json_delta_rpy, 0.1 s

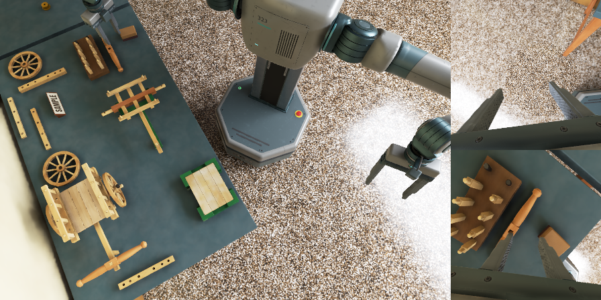R 259 -675 69, 0 0 -100, -99 13 0, 56. L 430 519 220, 28 11 -95, 1 -99 -11, 100. Base. Camera 812 152 1136, -28 -14 -95, -45 89 0

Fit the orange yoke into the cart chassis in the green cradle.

{"right": {"position": {"x": 7.5, "y": -2.3, "z": -0.6}, "rotation": {"roll": -0.4, "pitch": -0.1, "yaw": -4.9}}}
